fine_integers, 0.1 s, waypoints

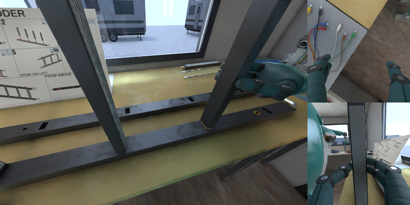R 210 -281 164, 48 87 11, 88 -48 0, 27, tips 0 -21 145, 12 23 146, -12 23 147. L 428 478 162, 21 6 -98, -97 -9 -21, 126, tips 0 75 145, 12 -74 147, -12 -74 147. Base. Head -40 40. Camera 173 -55 251, 59 -49 -64, -64 -77 0
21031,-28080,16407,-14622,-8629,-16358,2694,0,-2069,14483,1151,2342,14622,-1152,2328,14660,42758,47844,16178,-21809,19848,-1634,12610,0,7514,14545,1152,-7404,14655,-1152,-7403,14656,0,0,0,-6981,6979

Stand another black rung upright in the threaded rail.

21038,-28073,14829,-14482,-8747,-16404,1219,0,1087,12835,1152,-392,13491,-1152,-494,13514,42740,47850,16181,-21733,19850,-1748,12610,0,7516,14544,1151,-7410,14652,-1152,-7410,14652,-8,-41,6,-6906,7008
